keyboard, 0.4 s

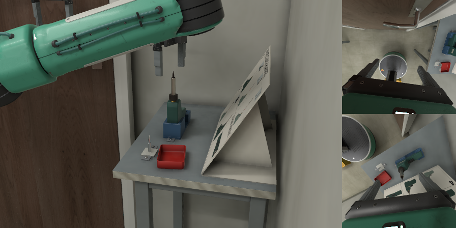R -3 299 1082, -1 100 0, 55 1 84, 110. L -373 188 1210, 0 100 0, 92 0 -38, 110. Base. Camera 529, 0 38 92, 100 1 0

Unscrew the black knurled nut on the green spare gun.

R> f30 w4 e29
